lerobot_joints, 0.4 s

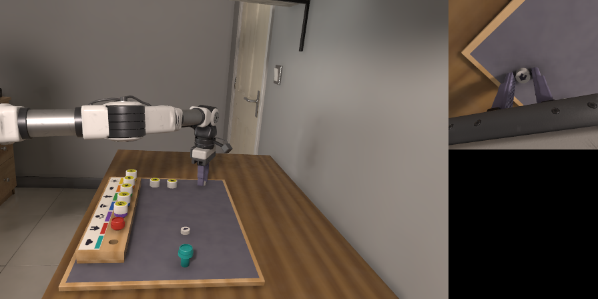R joints 16 94 -100 59 -82 83 -98, 886 151 29, 1 0 -100, -64 -77 -1, 29. Torso joints 603. Base. Camera 478 -851 459, 41 87 -28, 91 -41 9
{"j1.pos": 15.9, "j2.pos": 94.4, "j3.pos": -99.7, "j4.pos": 59.0, "j5.pos": -81.6, "j6.pos": 83.4, "j7.pos": -97.5, "grip.pos": 26, "t1.pos": 602.7, "forward.pos": 0.0, "left.pos": 0.0, "turn_left.pos": 0.0}

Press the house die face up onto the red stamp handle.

{"j1.pos": 16.0, "j2.pos": 94.7, "j3.pos": -99.5, "j4.pos": 59.3, "j5.pos": -81.4, "j6.pos": 83.7, "j7.pos": -97.5, "grip.pos": 0, "t1.pos": 602.7, "forward.pos": -0.1, "left.pos": 0.0, "turn_left.pos": 0.0}
